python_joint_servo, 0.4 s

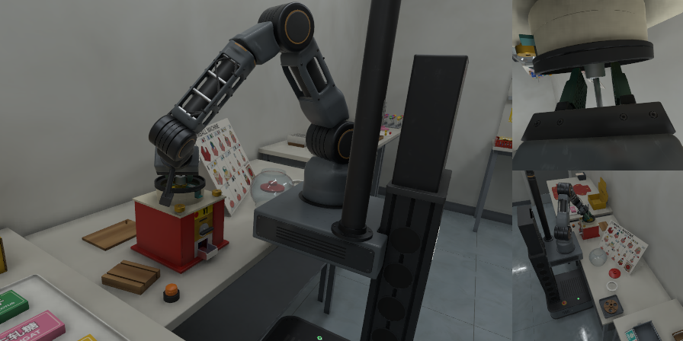R joints -62 29 109 -48 74 140, 354 272 210, 50 -60 -63, 77 64 -1, 37. Torso joints 475. Base. Camera -221 855 464, 50 -82 -29, -85 -53 5
arm.servo_j([-1.090, 0.506, 1.908, -0.838, 1.298, 2.443])
arm.gripper.move(0.037)
torso.move(0.475)
base.move(0.000, 0.000, 0.000)

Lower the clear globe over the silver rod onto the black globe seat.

arm.servo_j([-1.100, 0.505, 1.898, -0.827, 1.314, 2.443])
arm.gripper.move(0.040)
